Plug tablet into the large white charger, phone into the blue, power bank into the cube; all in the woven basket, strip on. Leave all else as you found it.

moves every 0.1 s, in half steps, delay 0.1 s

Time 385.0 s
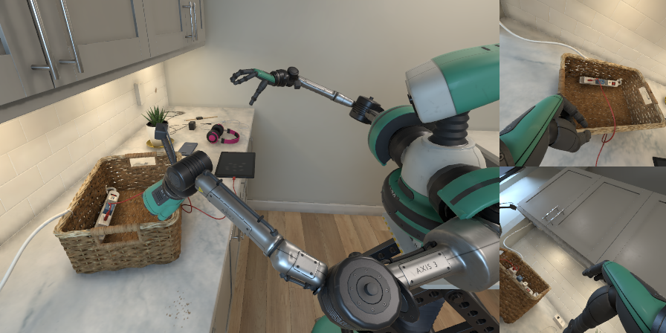C528 R494567527426561471446421471096t515488623i521601626m504606625r487606622l472604602e616583528 L449597394504557582586457526000t515463624i516443625m506456574r490460566l479461560e538590320

R523516564486510502500e514528498
R525512559486512504500e517524499
R526514552490510502500e521518497
R523514545492508502500
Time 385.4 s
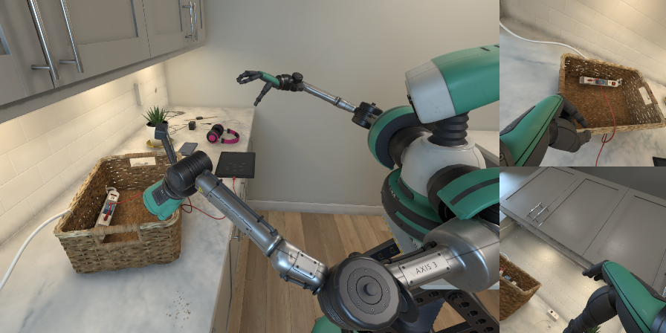C528 R498570539423557471446418483096t515488623i521601626m504606625r487606622l472604602e619587527 L449597394504557582586457526000t515463624i516443625m506456574r490460566l479461560e538590320

R519506535494508501500
R514506526496506500500
R509504515
R505500506
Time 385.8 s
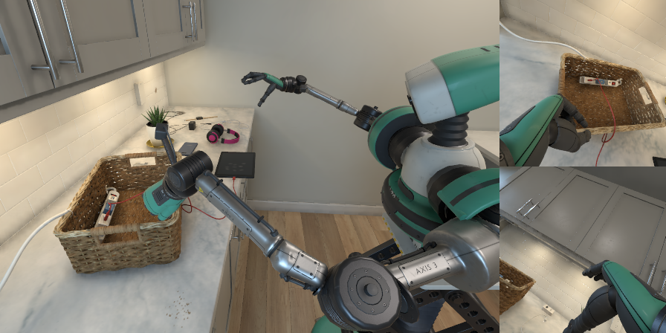C528 R502572546421556473445417488096t515488623i521601626m504606625r487606622l472604602e621591527 L449597394504557582586457526000t515463624i516443625m506456574r490460566l479461560e538590320

hold
hold
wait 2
R510538489499508503500t500506501i500499500m500496500r500496500l500497502
R518578476501514506500t500511501i500493500m500490500r500490500l500493504
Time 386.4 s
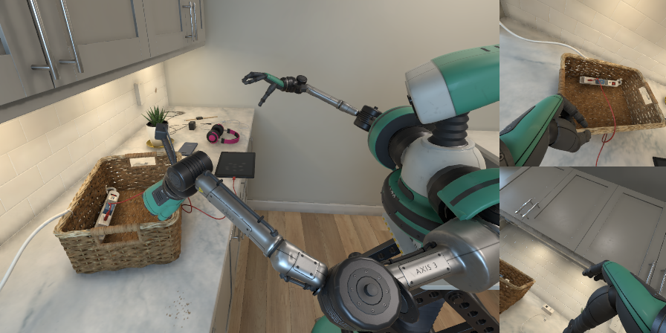C528 R502572546421556473445417488096t515488623i521601626m504606625r487606622l472604602e621591527 L449597394504557582586457526000t515463624i516443625m506456574r490460566l479461560e538590320

R521596470502514508500t500515501i501492499m500487500r500488500l501491505
R521594468502514508500i501494499m500488500r500488500l501491504
R521594468502514508500i500493499m500488500r500489500l501490504e543578456
R521594468502514508500i500495500m500495500r500495500e539574451
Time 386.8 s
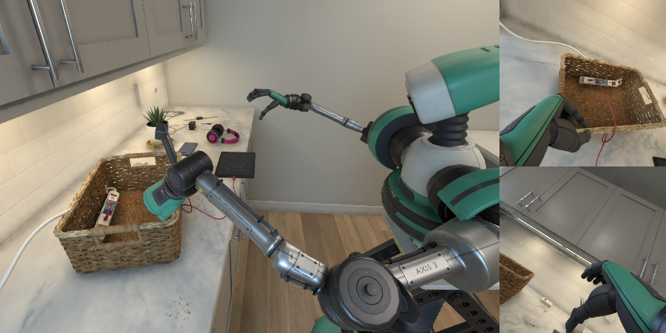C528 R507592540416551483449414494073t515504627i521592625m504592625r487592622l473594607e633613518 L449597394504557582586457526000t515463624i516443625m506456574r490460566l479461560e538590320

R521594470502514508500t500501498i500495500m500495500r500496500e533576443
R521594470502514508500t500501500i500497500r500498500l500498500e527578435
R521592470502512508500t500516500i500490500m500493500e520578425
R521596468502512508500t500501500i500499500m500499500e514578416
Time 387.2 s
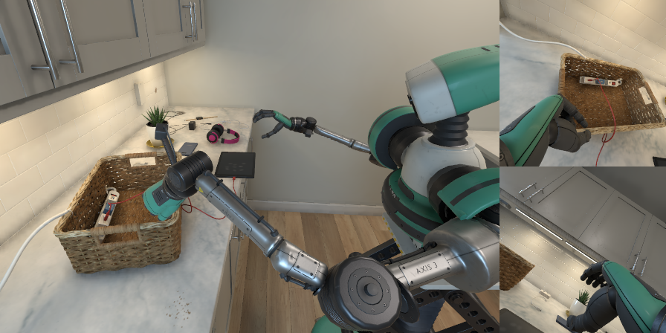C528 R511611533411546493454411498065t515505625i521586625m504586625r487587622l473587610e639629504 L449597394504557582586457526000t515463624i516443625m506456574r490460566l479461560e538590320

R519596469502514508500t500516499i500492500m500496500e507574406
R518588472501514506500t500495500i500504500m500503500e501564407
R511554482500508504500e498538439
hold
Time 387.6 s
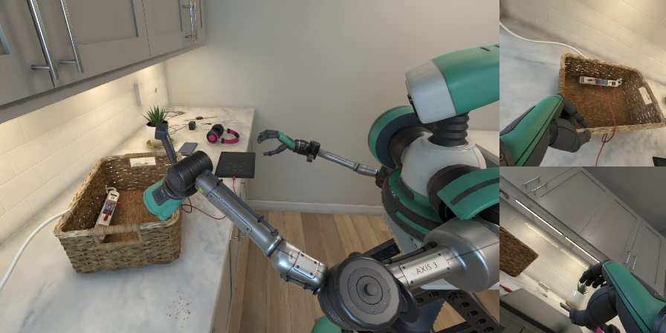C528 R515630527409541502459409501053t515514625i521582626m504584625r487586622l473588609e639642486 L449597394504557582586457526000t515463624i516443625m506456574r490460566l479461560e538590320

hold
hold
hold
hold
